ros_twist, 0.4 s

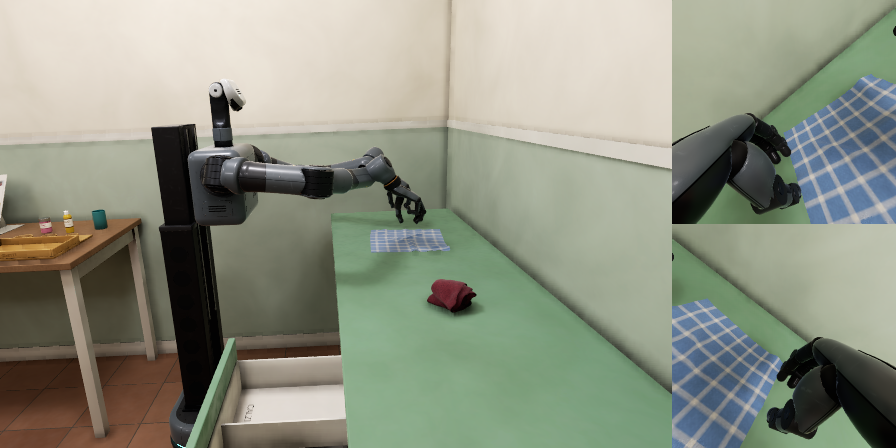R 684 33 921, -1 1 -100, 100 0 -1, 36, tips 17 21 123, 26 73 124, 6 75 124, -13 40 66. L 682 272 922, -2 0 -100, -100 -1 1, 37, tips 17 -22 123, 26 -75 125, 6 -75 124, -13 -40 66. Base. Camera 439 -1533 1338, -1 97 -26, 100 0 -4

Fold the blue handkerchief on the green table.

right_twist: {linear: {x: 0.003, y: 0.018, z: -0.153}, angular: {x: 0.00, y: 0.01, z: -0.20}}
right_gripper: {position: 0.039}
right_thumb: {thumb_x: 0.000, thumb_y: -0.008, thumb_z: 0.000}
right_index: {index_x: -0.001, index_y: 0.003, index_z: 0.000}
right_middle: {middle_x: 0.000, middle_y: 0.000, middle_z: 0.002}
right_ring: {ring_x: 0.000, ring_y: -0.001, ring_z: 0.002}
left_twist: {linear: {x: 0.056, y: 0.015, z: -0.152}, angular: {x: 0.00, y: -0.02, z: -0.19}}
left_gripper: {position: 0.039}
left_thumb: {thumb_x: 0.000, thumb_y: 0.008, thumb_z: 0.000}
left_index: {index_x: -0.001, index_y: 0.000, index_z: 0.000}
left_middle: {middle_x: 0.000, middle_y: 0.005, middle_z: -0.001}
left_ring: {ring_x: 0.000, ring_y: 0.000, ring_z: 0.000}
cmd_vel: {linear: {x: 0.000, y: 0.000}, angular: {z: 0.000}}
